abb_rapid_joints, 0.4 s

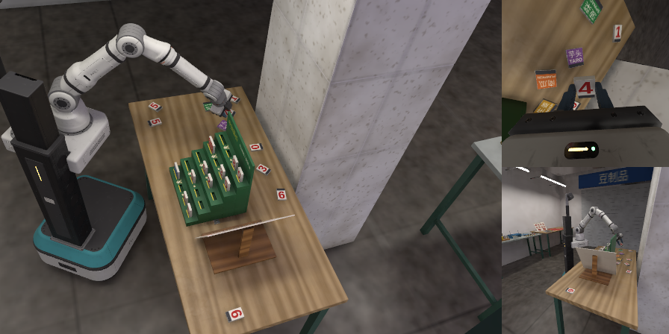R joints 71 40 90 40 39 1, 363 -594 165, 48 -14 -87, 85 -15 50, 37. Torso joints 478. Base. Camera -1071 -1005 1572, 63 11 -77, 30 -95 11
MoveAbsJ [70.7,40.4,89.7,40.4,38.6,0.7], vmax, fine, tool0;
g_MoveTo 36.7;
Set_torso [478.0];
Set_base [0.0,0.0,0.0];

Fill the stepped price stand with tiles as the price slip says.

MoveAbsJ [83.2,29.3,103.3,59.4,46.2,6.9], vmax, fine, tool0;
g_MoveTo 0.0;
Set_base [-0.2,0.0,0.0];
